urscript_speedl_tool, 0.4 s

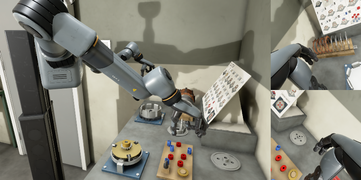R 176 330 554, 0 100 0, 100 0 -4, 67, tips 17 4 124, 27 87 125, 6 89 125, -13 40 66. L 87 276 1173, 4 100 -4, -97 3 -25, 68, tips 17 -3 124, 27 -87 125, 6 -89 125, -13 -40 67. Base. Camera 524, 0 30 95, 100 1 0

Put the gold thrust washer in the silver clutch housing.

speedl(in_tool([0.000, 0.000, 0.144, 0.00, 0.00, 0.00]), a=5) # right
rq_move(121) # right
set_thumb([0.000, 0.014, 0.000]) # right
set_index([0.000, -0.012, 0.000]) # right
set_middle([0.000, -0.013, 0.000]) # right
set_ring([0.000, 0.000, 0.000]) # right
speedl(in_tool([-0.019, -0.117, 0.026, 0.16, 0.25, -0.49]), a=5) # left
rq_move(166) # left
set_thumb([0.000, -0.032, 0.000]) # left
set_index([-0.004, 0.040, 0.000]) # left
set_middle([0.000, 0.037, 0.000]) # left
set_ring([0.000, 0.000, 0.000]) # left
set_base([0.000, 0.000, 0.000])
